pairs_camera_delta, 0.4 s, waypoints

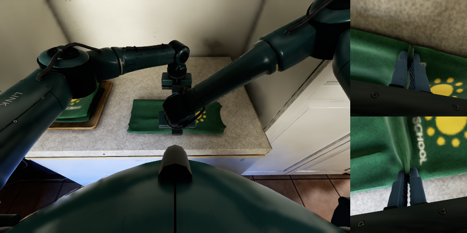R 5 34 541, -1 24 97, 100 1 1, 6. L 4 -75 632, -2 62 79, 100 2 1, 7. Base. Head 0 52. Camera 1371, 0 -62 -79

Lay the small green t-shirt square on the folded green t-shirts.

R: position x=+1 y=-95 z=-118 rotation rx=+0.1 ry=+0.8 rz=-1.5 grip=-2 | L: position x=+0 y=-94 z=-120 rotation rx=+0.1 ry=+0.3 rz=-1.1 grip=-2
